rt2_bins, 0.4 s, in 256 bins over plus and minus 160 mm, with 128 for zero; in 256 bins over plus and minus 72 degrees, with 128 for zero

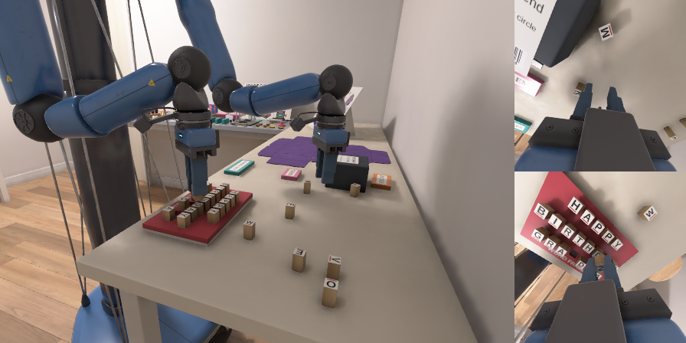R 374 -74 83, 1 0 -100, 91 -42 1, 17. L 549 193 65, -1 0 -100, 65 -76 0, 30. Base. Camera 743 -431 289, -51 80 -32, 84 54 2

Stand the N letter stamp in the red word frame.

0 89 147 124 128 128 183 255 170 166 120 128 128 175 174 128 128 128
